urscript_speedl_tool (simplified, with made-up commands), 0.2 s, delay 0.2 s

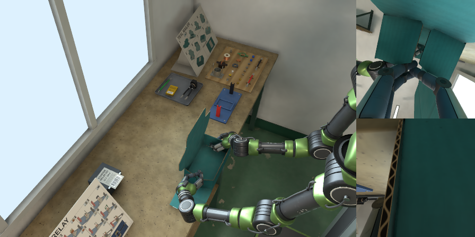R 185 1408 1080, -61 71 34, -44 5 -90, 5, tips 0 -12 143, 12 11 145, -12 10 144. L 91 1361 865, 49 20 85, -87 22 45, 0, tips 0 -3 140, 12 -5 144, -12 -5 144. Base. Camera 2243, 0 75 67, 100 0 0

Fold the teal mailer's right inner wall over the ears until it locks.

right: speedl(in_tool([0.026, 0.004, 0.025, 0.00, 0.00, 0.00]), a=5)
right: rq_move(255)
right: set_thumb([0.000, 0.000, 0.000])
right: set_index([0.000, -0.009, -0.004])
right: set_middle([0.000, 0.000, 0.000])
left: speedl(in_tool([-0.002, -0.005, -0.001, 0.00, 0.00, 0.00]), a=5)
left: rq_move(255)
left: set_thumb([0.000, 0.000, 0.000])
left: set_index([0.000, 0.000, 0.000])
left: set_middle([0.000, 0.000, 0.000])
set_base([0.000, 0.000, 0.00])
